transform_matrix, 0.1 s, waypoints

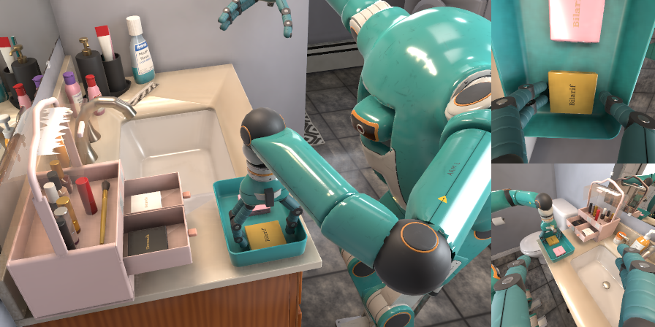R 371 -160 313, 49 73 -49, 85 -51 9, 126, tips 0 -75 146, 12 74 147, -12 74 147. L 437 181 26, 0 0 -100, -100 0 0, 78, tips 0 48 145, 12 -47 147, -12 -47 147. Camera 573 783 642, -14 -80 -59, -98 20 -5
right matrix: 0.184 0.854 0.487 0.371 0.458 -0.513 0.726 -0.160 0.869 0.089 -0.486 0.313; gripper: 0.126; thumb: 0.000 -0.075 0.146; index: 0.012 0.074 0.147; middle: -0.012 0.074 0.147
left matrix: -0.003 -1.000 0.000 0.437 -1.000 0.003 0.000 0.181 0.000 0.000 -1.000 0.026; gripper: 0.078; thumb: 0.000 0.048 0.145; index: 0.012 -0.047 0.147; middle: -0.012 -0.047 0.147

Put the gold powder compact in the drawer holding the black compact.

right matrix: 0.184 0.854 0.486 0.371 0.458 -0.512 0.726 -0.160 0.869 0.089 -0.486 0.313
left matrix: -0.004 -1.000 0.002 0.437 -1.000 0.004 -0.003 0.181 0.002 -0.002 -1.000 0.019; gripper: 0.073; thumb: 0.000 0.045 0.145; index: 0.012 -0.043 0.147; middle: -0.012 -0.043 0.147
